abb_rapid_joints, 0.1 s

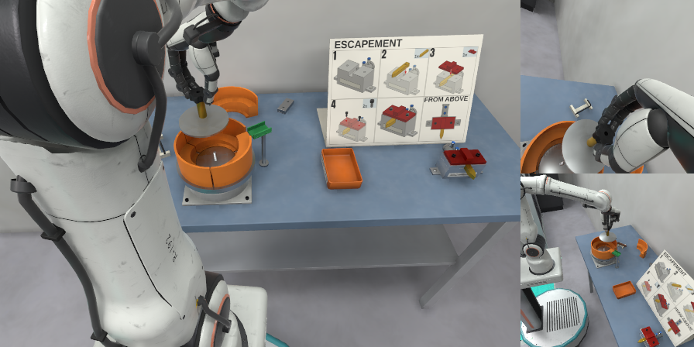R joints 7 -4 112 20 70 -100, 541 64 1120, 2 0 -100, 55 84 1, 30, tips 22 41 176, 33 92 178, 9 91 177, -15 61 80, -31 59 72. Torso joints 522. Base. Camera -69 -130 1538, 67 7 -74, 8 -100 -1
MoveAbsJ [7.4,-4.2,111.7,19.8,69.7,-100.3], vmax, fine, tool0;
g_MoveTo 29.6;
Set_thumb [21.7,40.6,176.1];
Set_index [33.5,92.0,178.2];
Set_middle [8.8,91.0,177.3];
Set_ring [-14.6,60.6,79.6];
Set_little [-31.0,59.2,72.4];
Set_torso [521.8];
Set_base [0.0,0.0,0.0];

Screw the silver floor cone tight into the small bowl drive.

MoveAbsJ [11.0,-3.3,112.4,17.7,77.4,-111.8], vmax, fine, tool0;
g_MoveTo 14.9;
Set_thumb [25.5,75.7,164.0];
Set_index [30.8,72.5,171.8];
Set_middle [8.4,74.6,170.2];
Set_ring [-14.2,60.4,79.6];
Set_little [-30.3,59.1,72.4];
Set_base [0.0,0.1,0.0];
